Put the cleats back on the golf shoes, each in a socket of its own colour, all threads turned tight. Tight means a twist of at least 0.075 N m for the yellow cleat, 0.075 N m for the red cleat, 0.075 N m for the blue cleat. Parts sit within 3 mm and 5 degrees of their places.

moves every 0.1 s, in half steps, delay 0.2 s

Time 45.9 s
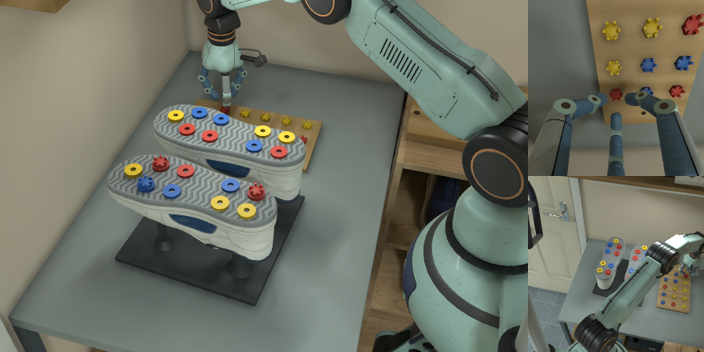C544 R479708534500600500426500432030t500477646i520512646m480512647e531608474

hold
hold
R498512500
R498524500502502502500
R498524500
R500516500
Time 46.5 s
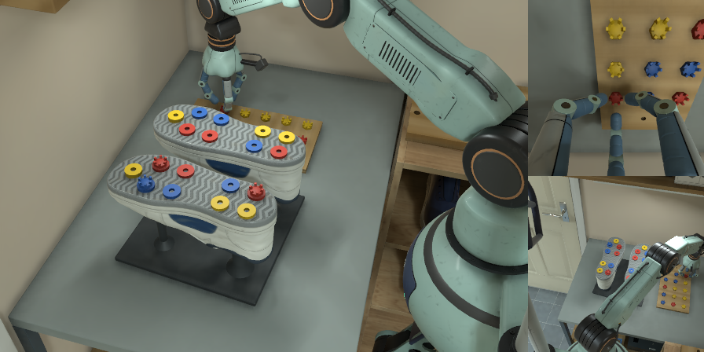C544 R479711533500600500428500431030t500477646i520512646m480512647e530610474

R500510500
hold
hold
Rt500504500i496498500m504497500
hold
Rt500504500m505497500
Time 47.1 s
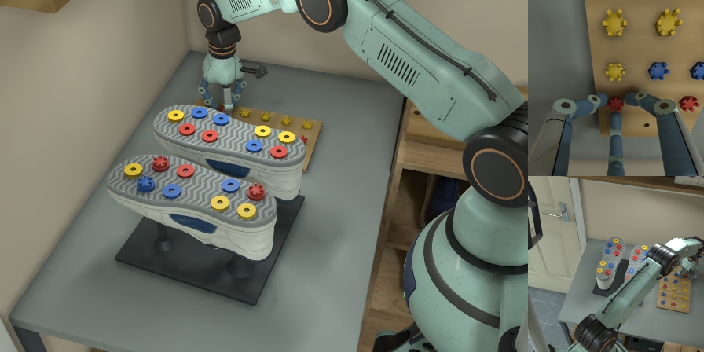C544 R479713533499600501427500432027t500479646i519511646m482511647e530611475

Rt500504500i496498500m505497500
Rt500504500i496498500m505497500
Rt500504500i496498500m505497500
Rt500501499i498498499m503498498
Rt500502498i497498497m504498497
R502494500
